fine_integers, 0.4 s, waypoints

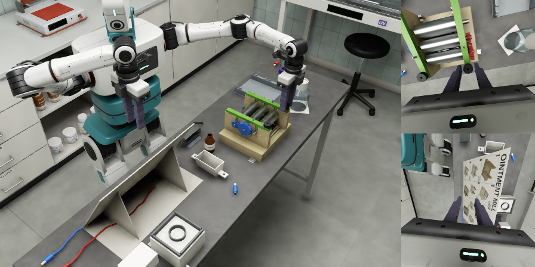R 400 -200 315, 1 0 -100, 100 4 1, 40. L 579 395 163, 0 0 -100, -9 100 0, 39. Base. Camera 1238 -719 1122, -54 52 -66, 69 72 0
40023,-19975,31537,21804,22600,96,3989,57872,39512,16260,1433,-31370,-45,3890,0,0,0

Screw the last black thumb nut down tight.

39995,-20006,31548,21805,22601,95,3989,57871,39520,16253,11452,-29231,-40,3890,3,-3,0
